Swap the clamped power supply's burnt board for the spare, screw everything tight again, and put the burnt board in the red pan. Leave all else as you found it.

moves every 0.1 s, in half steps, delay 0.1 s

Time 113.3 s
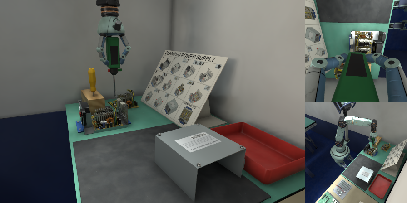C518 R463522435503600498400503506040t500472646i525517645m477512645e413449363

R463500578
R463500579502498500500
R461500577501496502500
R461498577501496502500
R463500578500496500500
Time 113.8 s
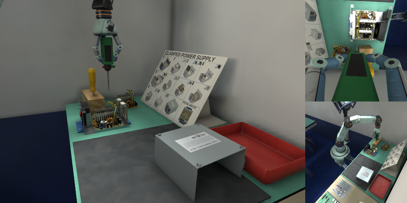C518 R452522457503600498400503503040t500472646i525517645m477512645e416455377

R461500577
R456500574502498500500
R449500568502496500500
R437502557
R430506543500498500500
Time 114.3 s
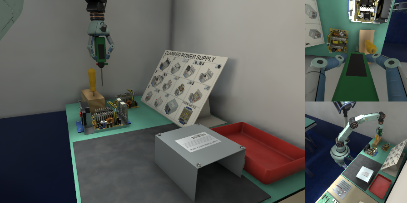C518 R439523477503600498400503500040t500472646i525517645m477512645e414465394

R426506534502496500500
R428510528
R453520518
R477530509
R493522503
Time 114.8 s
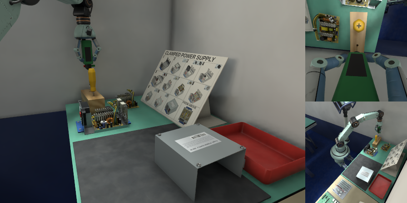C518 R423527485503600499400503498040t500472646i525517645m477512645e407467400

hold
hold
hold
R501512496
R501526494
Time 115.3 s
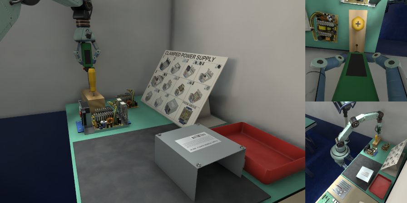C518 R422529485503600499400503498040t500472646i525517645m477512645e407467400

R503534497
R502540499
R500552500
R500558500
R500548500
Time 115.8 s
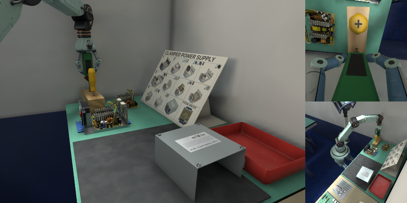C518 R422542484503600499400503498040t500472646i525517645m477512645e408467400

R500528500
R500512498
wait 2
R500498500t500522490i473483485m527485485
Rt500508498i490494497m510494497
Rt500499500i501500500m499500500
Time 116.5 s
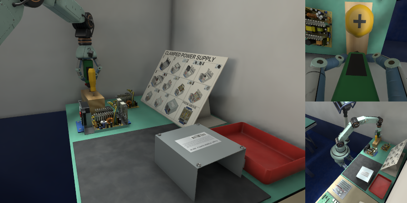C518 R422548484503600499400503498040t500472646i525517645m477512645e409468401

Rt500497500i502501500m498501500
Rt500497500i503502500m497502500
hold
Rt500499500m499501500
Rt500499500i500499500m498502500
Rt500498500i501499500m497503500
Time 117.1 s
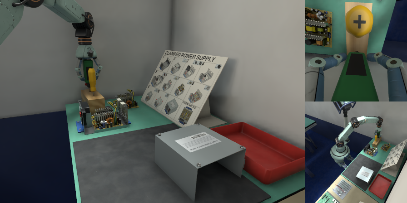C518 R423548484503600499400503498048t500468646i528519646m473514646e409468401

Rm497503501
Rt500498500i502499501
hold
Rm499501500
R500496500t500494500i505503500m494504500
R500478500t500489500i509505500m490506500
